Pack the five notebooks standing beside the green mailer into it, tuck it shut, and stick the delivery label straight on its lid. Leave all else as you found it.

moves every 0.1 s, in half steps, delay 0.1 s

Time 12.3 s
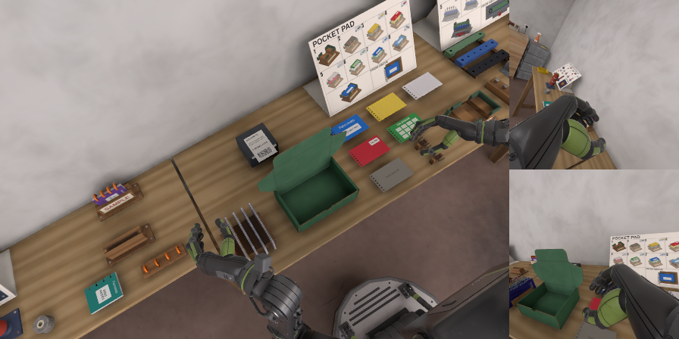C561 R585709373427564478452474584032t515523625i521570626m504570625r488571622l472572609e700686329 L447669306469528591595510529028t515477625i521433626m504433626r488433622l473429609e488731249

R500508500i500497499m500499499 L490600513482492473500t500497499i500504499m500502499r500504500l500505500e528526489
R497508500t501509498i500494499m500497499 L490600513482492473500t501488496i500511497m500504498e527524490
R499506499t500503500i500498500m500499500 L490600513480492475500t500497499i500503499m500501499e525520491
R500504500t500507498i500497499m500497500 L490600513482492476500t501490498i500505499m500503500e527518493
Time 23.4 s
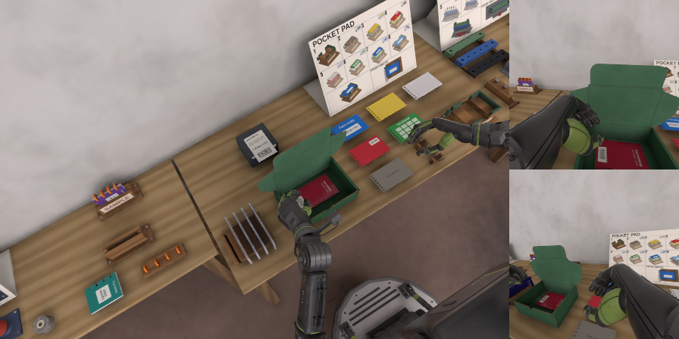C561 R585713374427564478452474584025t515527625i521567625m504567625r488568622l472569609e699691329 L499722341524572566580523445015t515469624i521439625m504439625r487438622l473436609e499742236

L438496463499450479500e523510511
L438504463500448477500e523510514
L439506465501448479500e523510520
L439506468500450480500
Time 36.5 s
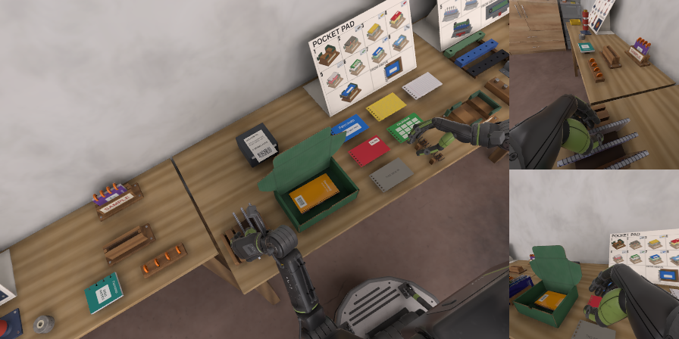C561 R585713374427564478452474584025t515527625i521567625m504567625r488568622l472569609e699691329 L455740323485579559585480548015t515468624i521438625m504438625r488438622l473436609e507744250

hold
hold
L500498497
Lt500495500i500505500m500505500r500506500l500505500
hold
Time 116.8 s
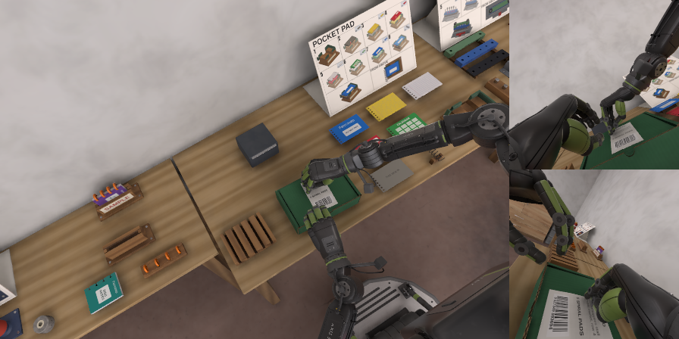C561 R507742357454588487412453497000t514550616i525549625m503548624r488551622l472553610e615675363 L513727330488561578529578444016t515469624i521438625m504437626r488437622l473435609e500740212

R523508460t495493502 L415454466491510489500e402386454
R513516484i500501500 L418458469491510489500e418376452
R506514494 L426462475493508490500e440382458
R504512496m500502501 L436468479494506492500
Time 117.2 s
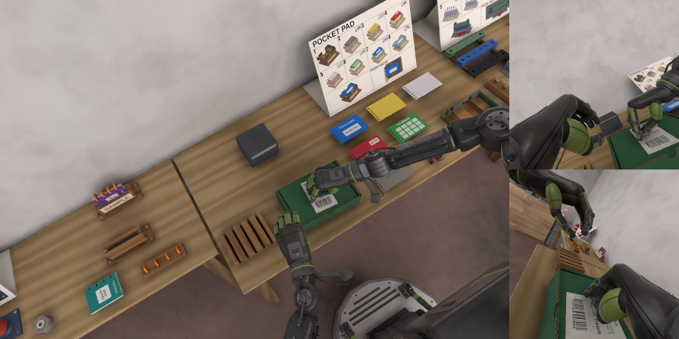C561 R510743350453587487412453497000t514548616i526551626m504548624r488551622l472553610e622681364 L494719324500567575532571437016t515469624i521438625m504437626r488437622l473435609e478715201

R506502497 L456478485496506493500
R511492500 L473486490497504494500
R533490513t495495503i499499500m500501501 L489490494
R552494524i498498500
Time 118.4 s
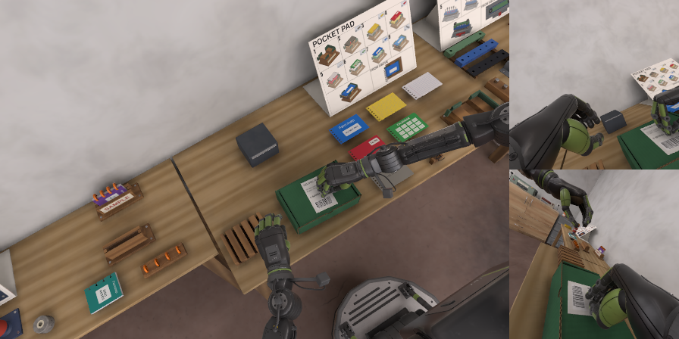C561 R519742352454588487412453497000t510535621i523550626m504550625r488551622l472553610e630678365 L485715321506569572533567434016t515469624i521438625m504437626r487437622l473435609e472697195

R523510460t505520493i498487494m501494497
R511518483t505529488i498484492m501492495
R503512497t505523490m500493496
Ri497491495
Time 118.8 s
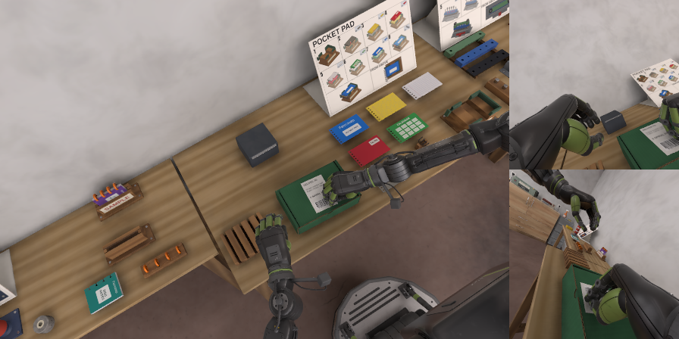C561 R522744346453587487412453497000t512544619i522543623m504549624r488551622l472553610e636685364 L485715321506569573533567434016t515469624i521438625m504437626r487437622l473435609e472697195

R500498497t505515493i500491495m500493497
R493490496t505508497i501495498m501495499
R470488485t504500500i503500501m501498500
R453494476t504491502i504505502m501500500
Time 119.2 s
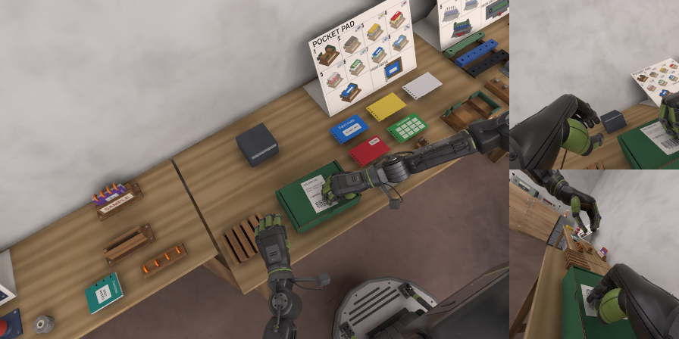C561 R521743345454588486412453497000t510544619i519544623m503550625r488551622l472553610e635684364 L485715321506569572533567434016t515469624i521438625m504437626r488437622l473435609e472697195

R465508479t502489502i502506502
R486516492t501491502
R501512499t501500500i501500500m500499500
Rt502512496i499491496m500496498
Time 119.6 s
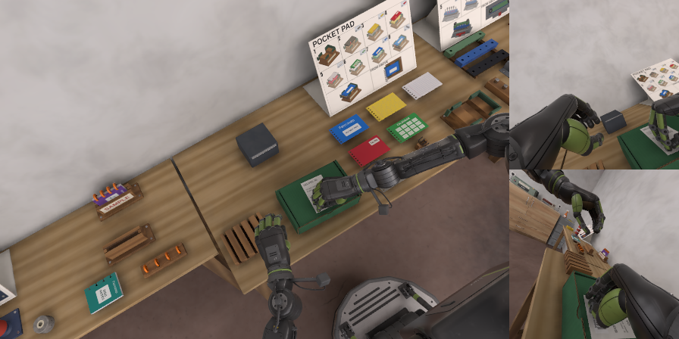C561 R514743341454588486412453497000t513538619i523550625m504550624r488551622l472553610e628688363 L485715320506569573533567434016t515469624i521438625m504437626r488437622l473435609e472697195

Rt504523490i498484492m501492496
Rt504522490i497486493
Rt505519492
Ri502486493m501492497
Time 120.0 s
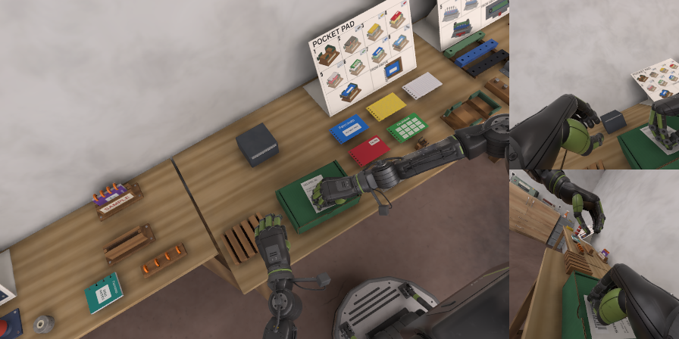C561 R514743341453587487412453497000t511544618i518547624m504550624r488551622l472553610e628688363 L485715321506569573533567434016t515469624i521438625m504437626r487437622l473435609e472697195

hold
R503510500
Rt507518492i500485493
Rt506511495i501490495m501494497 L504500501
Rt504503499i501495498m501496499
Rt502495501i500500501m501499500
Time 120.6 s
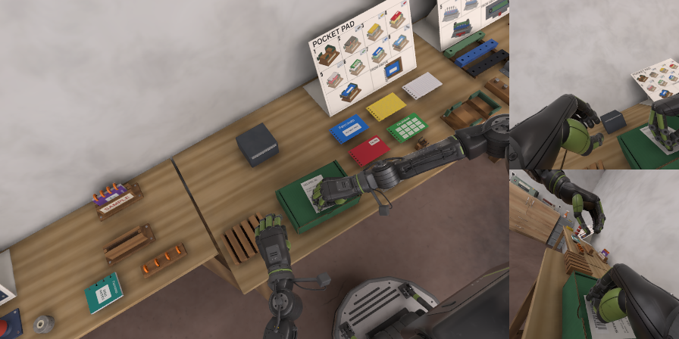C561 R514743341453587487412453497000t512546619i522546624m503550624r488551622l472553610e628688363 L485715321506569572533567434016t515469624i521438625m504437626r488437622l473435609e472697196

Rt501488503i499505502m501501501
hold
R504502499t501491503i500504502m500503502r500502500l500501500
R504488499t500488503i501510502m499510502r500509501l499508500
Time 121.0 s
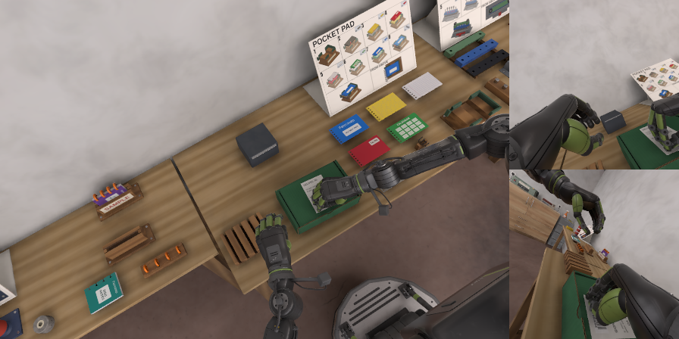C561 R514743341453587487412453497000t513540620i522549625m504549624r488551622l472553610e628688363 L485715321506569573533567434016t515469624i521438625m504437626r487437622l473435609e472697196

R508466503t500485504i500516502m500513501r500512500l499512500
R518442507499504501500t500487502i500517501m500516500r500516500l500515500
R540436514496512504500t501493501i499515500m500512500r500511499l501511500
R568446528494520506500i499508498m500507500r500507500l501507500
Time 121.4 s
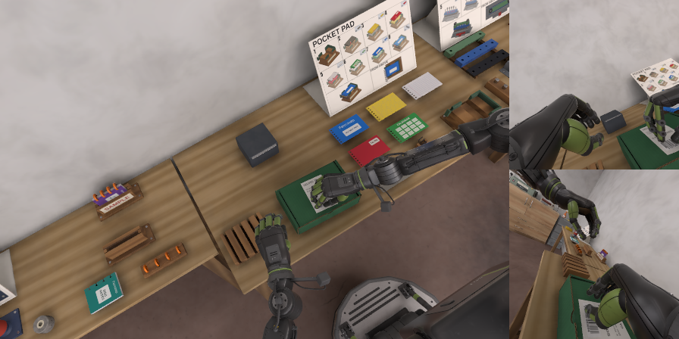C561 R515737342454588487412453498021t513527623i522562628m504562625r488563622l472564610e630683364 L485715321506569572533567434016t515469624i521438625m504437626r487437622l473435609e472697196

R586458538492524506500i500504498
R589462541490526507500t501500501i500501499
R589466541490526507500i500500499
R588466539490526507500
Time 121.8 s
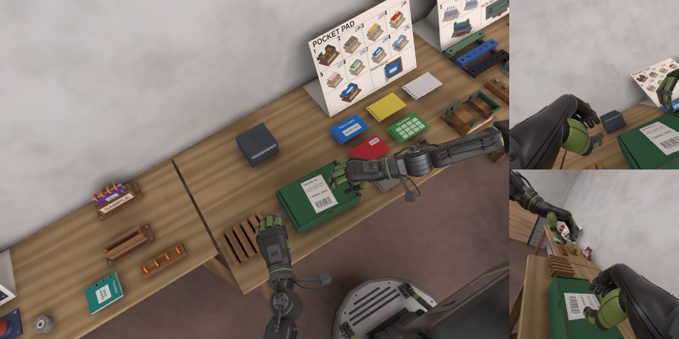C561 R532727350448585491415449517031t514523624i522569626m504569625r488570622l472571610e652686362 L486715321506569572533567434016t515469624i521438625m504437626r488437622l473435609e472697196

R581468535493524507500
R571472531493522507500
R557478525494518506500
R540484517496512501500
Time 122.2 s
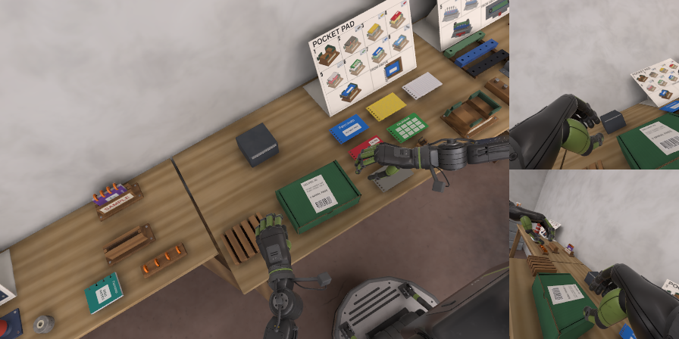C561 R549720358442581496423447535030t515524624i521569625m504569625r488570622l472571610e672687354 L485715321506569572533567434016t515469624i521438625m504437626r487437622l473435609e472697196

R523490508497506500500
hold
hold
hold
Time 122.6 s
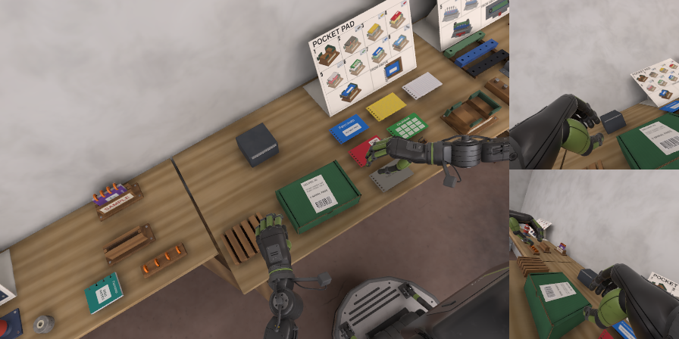C561 R555717361441581498426447541030t515524624i521569625m504569625r488570622l472571610e677686351 L485715321506569572533567434016t515469624i521438625m504437626r487437622l473435609e472697196

hold
L501498499
hold
hold
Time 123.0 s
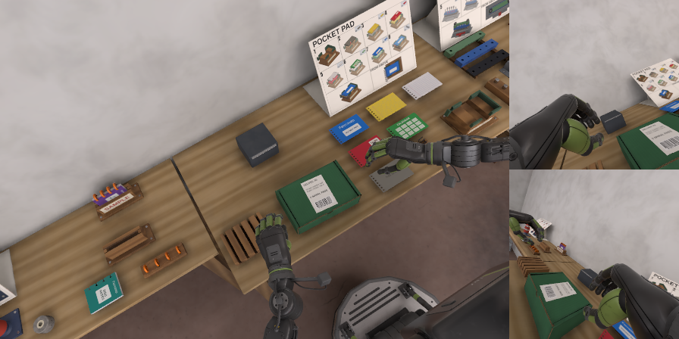C561 R555718361441581497426447541030t515524624i521569625m504569625r488570622l472571610e677686351 L485715321506569572533567434016t515469624i521438625m504437626r487437622l473435609e472697196

hold
hold
hold
hold
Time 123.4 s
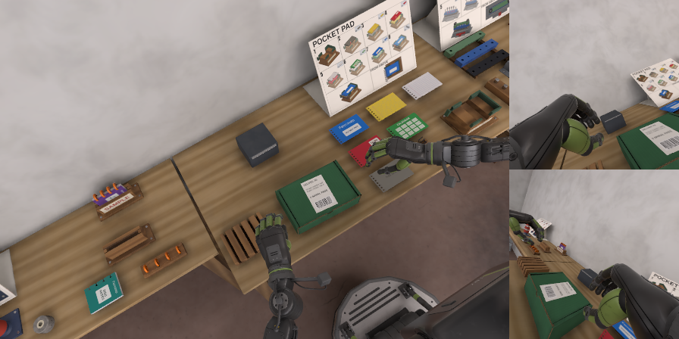C561 R555718361441581497426447541030t515524624i521569625m504569625r488570622l472571610e677686351 L485715321506569572533567434016t515469624i521438625m504437626r487437622l473435609e472697196

done
